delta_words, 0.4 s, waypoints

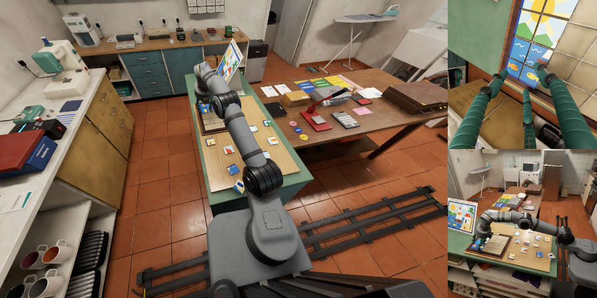R -129 587 805, -13 90 41, 95 23 -20, 69. Base. Head -10 52. Camera 646, 0 79 61, 100 0 0

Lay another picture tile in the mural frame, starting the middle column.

R right 91 up 21 near 103 tipnear 8 cw 8 tipleft 4 open 1 B500500500 E500500
